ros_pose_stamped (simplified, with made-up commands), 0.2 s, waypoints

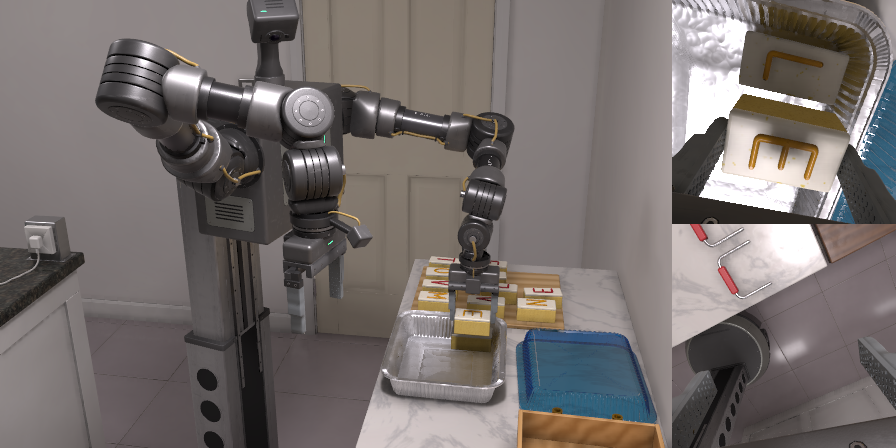R 413 -482 419, 0 0 -100, 0 -100 0, 110. L 465 149 110, 0 0 -100, 97 24 0, 81. Base. Camera 910 -1368 932, -43 83 -35, 89 45 -3
right_pose: {position: {x: 0.4125, y: -0.4819, z: 0.4187}, orientation: {x: -1.000, y: 0.000, z: 0.000, w: 0.001}}
right_gripper: {position: 0.1100}
left_pose: {position: {x: 0.4647, y: 0.1493, z: 0.1101}, orientation: {x: -0.615, y: -0.788, z: -0.001, w: 0.002}}
left_gripper: {position: 0.0806}
base: {forward: 0.0000, left: 0.0000, turn_left: 0.000}

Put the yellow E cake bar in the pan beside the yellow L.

right_pose: {position: {x: 0.4122, y: -0.4804, z: 0.4195}, orientation: {x: -1.000, y: 0.000, z: 0.000, w: 0.000}}
left_pose: {position: {x: 0.4634, y: 0.1405, z: 0.1103}, orientation: {x: -0.616, y: -0.788, z: 0.000, w: 0.001}}
left_gripper: {position: 0.0798}
